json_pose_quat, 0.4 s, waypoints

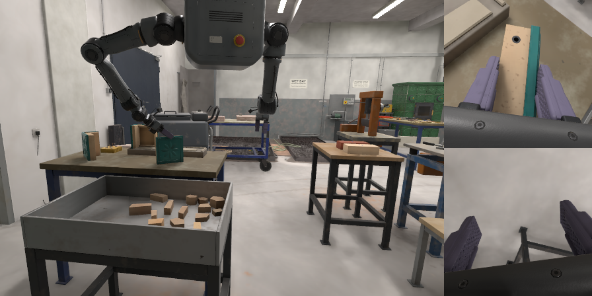R 511 -344 947, 2 3 -100, 97 23 3, 94. L 330 259 940, 26 -74 -62, -94 -33 0, 44. Base. Camera -1139 155 1141, 97 -14 -18, -14 -99 1
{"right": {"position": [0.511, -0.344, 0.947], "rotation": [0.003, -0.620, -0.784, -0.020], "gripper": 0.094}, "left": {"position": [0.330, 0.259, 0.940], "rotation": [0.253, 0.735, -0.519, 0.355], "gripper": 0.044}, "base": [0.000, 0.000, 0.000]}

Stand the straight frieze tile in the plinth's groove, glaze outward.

{"right": {"position": [0.511, -0.343, 0.947]}, "left": {"position": [0.331, 0.260, 1.006], "gripper": 0.034}}
